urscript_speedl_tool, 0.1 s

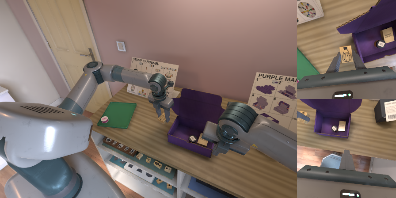R 202 558 350, 4 96 28, 87 10 -49, 0. L 22 655 642, 8 99 10, 77 0 -64, 44. Base. Camera 755, -6 62 78, 99 10 0

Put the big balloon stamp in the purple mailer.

speedl(in_tool([-0.001, 0.004, 0.000, 0.00, 0.00, 0.00]), a=5) # right
rq_move(255) # right
speedl(in_tool([0.034, 0.216, 0.015, 0.13, 0.04, -0.31]), a=5) # left
rq_move(171) # left
set_base([0.000, 0.000, 0.00])
